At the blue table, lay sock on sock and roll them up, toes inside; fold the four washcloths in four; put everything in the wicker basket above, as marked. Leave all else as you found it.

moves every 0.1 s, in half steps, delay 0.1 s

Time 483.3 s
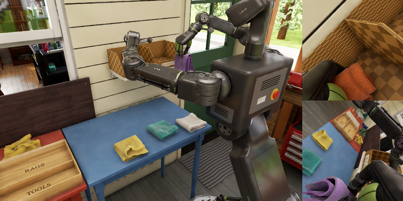C527 R544578551487597521414500448004t514533625i520552626m506551627r487547622l473549609e640556556 L471598567498600507532507406029t515478624i521433625m504433625r488438622l473437609e482568465

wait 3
L502498496
hold
L501496494
L502496496
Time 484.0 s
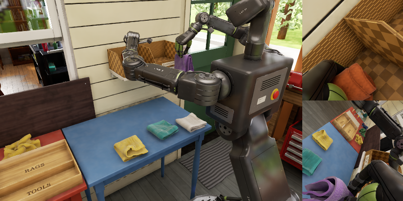C527 R544578551487597521414500448004t514533625i520552626m506551627r487547622l473549609e640556556 L471599566498600506532507406029t515478624i521433625m504433625r488438622l473437609e482568465

hold
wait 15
Lt500504501i500495501m500495501r499494501l499494501
Lt500519502i500479502m499478502r499480503l498481501
Lt500531499i500465499m500470501r500464501l499469497
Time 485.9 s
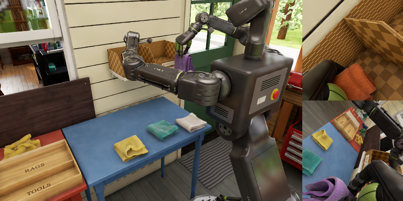C527 R544578551487597521414500448004t514533625i520552626m506551627r487547622l473549609e640556556 L471598566498600506532507406036t515480625i521429626m504430626r487434623l472432610e482568465

Lt501526498i500472498m500470499r501464498l500472494
Lt500517497i500485498m500481498r501478497l501484495
Li500493498m500490498r500490497l501489494
Lt500503499
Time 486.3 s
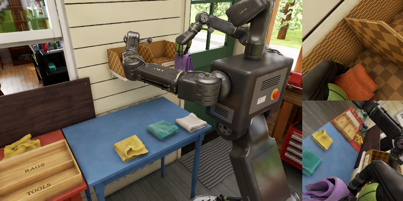C527 R544578551487597521414500448004t514533625i520552626m506551627r487547622l473549609e640556556 L471598566498600506532507406096t515512623i521396625m504394626r488394622l472399604e482568465

L502498496
Lr500499500l500499500
Ll500501501
Ll500500501
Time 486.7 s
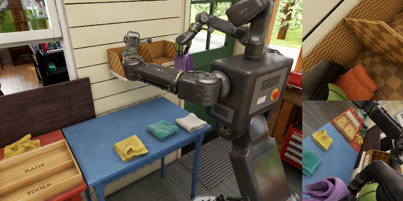C527 R544578551487597521414500448004t514533625i520552626m506551627r487547622l473549609e640556556 L471598566498600507532507406096t515513623i521396625m504393625r488392621l472395602e482568465

hold
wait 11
Li500498499
Lt500499500r500501500
Lm500501500
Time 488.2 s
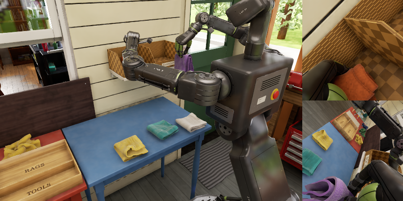C527 R544578551487597521414500448004t514533625i520552626m506551627r487547622l473549609e640556556 L471598566498600506532507406096t515513623i521397625m504393625r488392621l472397603e482568465

hold
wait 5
R502494499500502500500 L501490497
R502488499498506501500 L501482497
R503478498498510501500 L503470498501500502500
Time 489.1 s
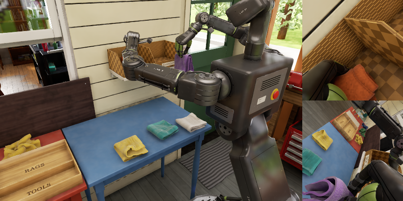C527 R544578551488597521414500449004t514533625i520552626m506551627r487547622l473549609e640556556 L471598566498600506532507406096t515512623i521398625m504394625r488393621l472397603e482568465

R503472498498512501500 L505460497
R503468501497516502500 L504454495503500501500
R503466501497518502500t505535485 L504456495
R501466502495518503500 L502456496501498502500
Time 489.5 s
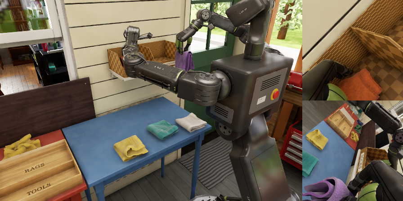C527 R545573551489597519410498457004t514533625i520552626m506551627r487547622l473549609e640553556 L471590566497600508532508406096t515512623i521398625m504394625r488393621l472396603e483565466

R501464502495520503500 L504456495
R500464504495524503500 L506458487503500501500
R500464504493526504500 L509460480503500501500e496480486
R498468504494526506500 L509464473503498501500
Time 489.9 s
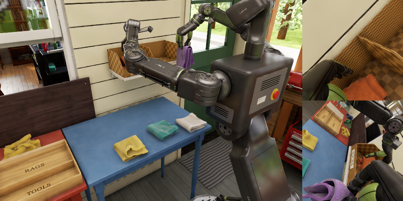C527 R545566552489598517404494472004t513533625i520552626m506551628r487547622l473549609e641549554 L472581565497600509533509406096t515512623i521398625m504394625r488393621l472396603e483560466

R498468504496524505500 L509468473
R499476503497518502500 L508476479
R499484503497512502500 L508484486
L505492492
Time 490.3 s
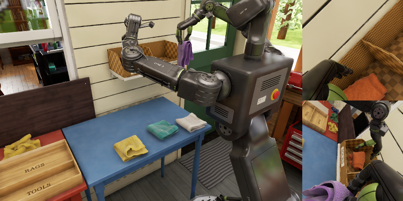C527 R544559553489598515401490490004t513533625i520552626m506551628r487547622l473549609e641546553 L473575560496599510533511406096t515512623i521398625m504394625r488393621l472396603e481557461

hold
hold
hold
hold
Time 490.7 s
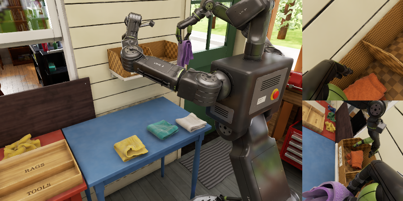C527 R544559554489598514401490491004t512533625i520552626m506551628r487547622l473549609e641546553 L473574560496599510533510406096t515512623i521398625m504394625r488393621l472396603e481557461

hold
R503496498
hold
hold
hold
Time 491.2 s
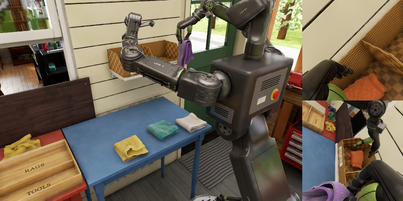C527 R544559554489598514401490491004t512533625i520552626m506551628r487547622l473549609e641546553 L473574560496599510533510406096t515512623i521398625m504394625r488393621l472396603e481557461

hold
hold
hold
hold
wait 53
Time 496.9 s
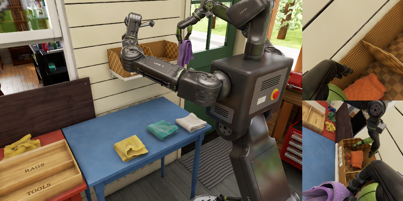C527 R544559554489598514401490491004t513533625i520552626m506551628r487547622l473549609e641546553 L473574560496599510533510406096t515512623i521397625m504394625r488393621l472396603e481557461

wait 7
R501498497500502500500 L505496492500498500500t500492501i500503500m500505500r500506500l500504502
R501498497501504502500 L508494486t500482501i500511500m500513500r500513500l500510505
R501496497499506503500 L510492479t500483501m500512500r500513500l500510505
R502494499498510501500e502492496 L513492473t500486500i500507498m500512500r500513500l500511503
R502496499498514501500 L516492466500498500500t500486500i500509499m500512500r500513500l500511502
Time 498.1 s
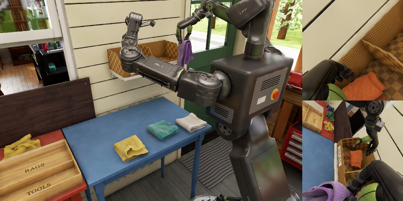C527 R544559554488598514401489494004t512533625i520552626m506551628r487547622l473549609e641545553 L474574558496599510534510407075t515496624i521408626m504405625r488405621l473406607e480557459

R501496497499516503500 L519492459499496498500t500487500i500513500m500512500r500513500l500514501
R500496500498518504500 L521490451t500488500i500513500m500512500r500512500l500512500
R498496501497520502500 L520492447497498499500i500512500m500512500r500511500l500509500
R498496501497522502500 L522494441497496499500t500499500i500505500m500507500r500505500l500504500e484494460
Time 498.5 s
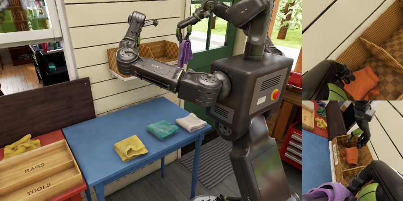C527 R544558554488598514401487506004t512533625i520552626m506552628r487547622l473549609e643543552 L478572549497599509536510407045t515481624i521421625m504420625r488422621l473423610e477557452

R497496502496526505500t507535485 L521496437497496499500t500499500i500504500m500505500r500504500
R498498504496528505500 L516496433496496498500i500501500m500501500
R498498504498528504500 L513500435496496498500t501488498i500506499m500503499
R498498504499526506500 L507508436496496498500t500496500i500502500m500501500
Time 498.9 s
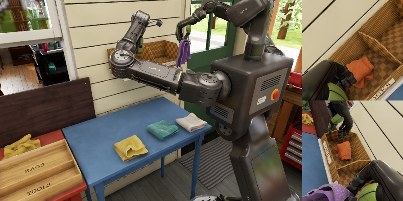C527 R543558555488598513404485525004t511533625i520552626m506552628r487547622l473549609e642541551 L482572536497600507539508408035t515478624i521428625m504428625r488429621l473427610e473557442

R497502507499522506500 L500520436496494498500t501489497i500506499m500504499
R495502508498522504500 L494534435496494498500t499505501i500499501m500500501
R495504508499522503500e491486494 L490544435494494499500
R495504508500524504500 L485550436494494499500
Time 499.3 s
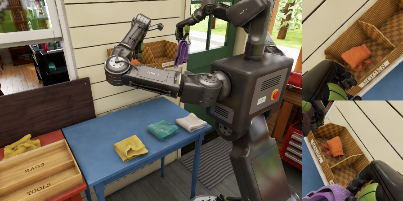C527 R541558557487598514412482544004t510533625i520552626m506552628r487547622l473549609e641538550 L482578520498600505543505410026t515472623i521431625m504430625r488429621l473427610e469562427

R495506508500524504500 L484556437496494498500
R494506509499522503500 L482558442496494498500
R493506512499522503500 L481558448496494498500
R494506513500520504500 L482558452496494498500
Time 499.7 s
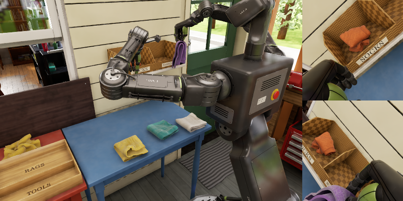C527 R540560559487598516420480557004t510533624i520551626m506552628r487547622l473549609e639537549 L478589508499600502547502412031t515476624i521430626m504430626r488429621l473427610e468567416

R496504512500516504500i499482492 L483556459496496498500
R496504512499512503500 L484558460494496499500
R494506513499512503500 L484560460494494499500
R492506514499512503500 L482562464496494498500
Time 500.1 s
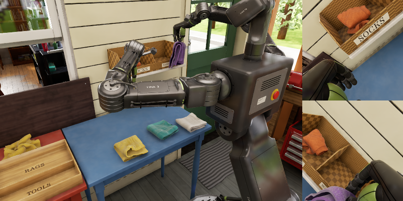C527 R537562562486598517429478567004t510533624i522551626m506553628r487547622l473549609e636537549 L473604497501600498551498414031t515476624i521430626m504430626r488429621l473427610e469573402

R491506515501510502500 L482566464496494498500
R492506517501510502500 L481568467496496498500
R492506517500512504500 L483568470496496498500
R491506520500512504500 L486570474496494498500
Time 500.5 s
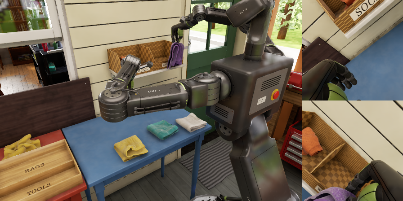C527 R534563566486597518435477573003t510533624i522550626m506553628r487547622l473549609e633537549 L469619490503600496554495416031t515476624i521430626m504430626r488429621l473427610e472576394

R491506523501510502500e481498496 L489570476497494499500
R487506525501510502500 L490570478497496499500
R486506526502508503500 L492568479496496498500
R485508529502504503500 L492568484496496498500e498504501
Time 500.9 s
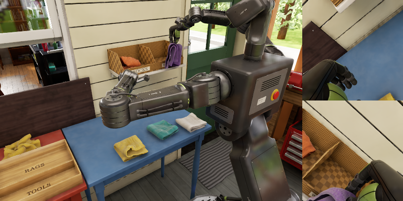C527 R531565571486597520442475577003t509533624i522550626m506553628r487547622l473549609e629538548 L466635484505600493557491418031t515476624i521430626m504430626r488429621l473427610e473578391

R484508531502502503500 L494566487496496498500
R484506531504504502500 L495558489497498499500
R483506530504504502500 L498554489497498499500
R486506526504502502500 L499546491
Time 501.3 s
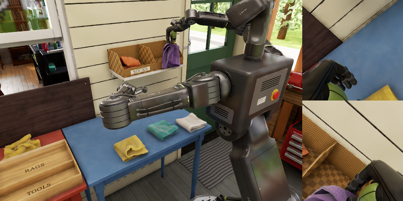C527 R527567578485596522444473578003t509533624i522550626m506553628r487548622l473549609e624540549 L465649481507599490559488420031t515476624i521430626m504430626r488429621l473427610e473579392

R487504525 L500538493499498498500
R491502520502500503500 L501530497
R492502514 L502524499498500501500
R496500512501502502500 L502518496
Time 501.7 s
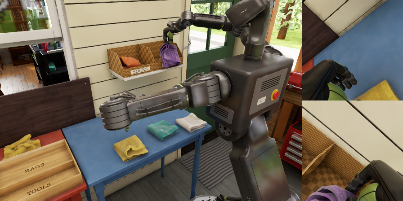C527 R524569582484596524445471578003t509533624i522550626m506553628r487548622l473549609e622541549 L464657480508599490559487421031t515476624i521430626m504430626r488429621l473427610e472581393

R498500508 L502510499500498500500
L502504499
L504500500500500500500
hold
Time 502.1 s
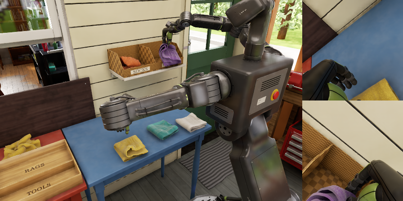C527 R522569585483596524446470579003t509533624i522550626m506553628r487548622l473549609e621542549 L464660480508599489560486421031t515476624i521430626m504430626r488429621l473427610e472582394

L503496501
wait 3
R504498500 L503496501
hold
hold
L503498501
hold
R503498501
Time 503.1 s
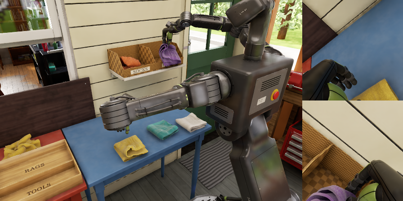C527 R523569585483596524446470579003t509533624i522550626m506553628r487548622l473549609e621542549 L464660481508599489560486421031t515476624i521430626m504430626r488429621l473427610e472582394

R500498504
R495502510501500502500
R492504517e486502497
R488508522503500501500
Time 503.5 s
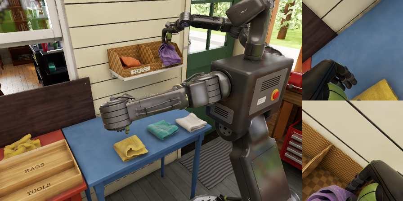C527 R521570586483595525446470578003t509533624i522550626m506553628r487548622l473549609e620543549 L464660481508599489560486421031t515476624i521430626m504430626r488429621l473427610e472582394

R484508527504500502500
R482514531504500502500
R483516530504500502500
R483518530505500504500
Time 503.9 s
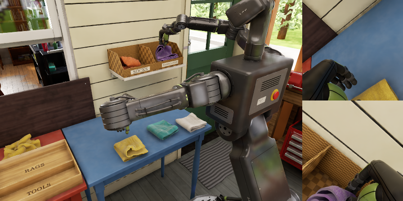C527 R517573593482595527446468578003t509534624i522550626m506553628r487548622l473549609e616545549 L464660481508599489560486421031t515476624i521430626m504430626r488429621l473427610e472582394

R484518527505500504500
R485522524505500504500
R485522524505500504500
R485526524505500504500
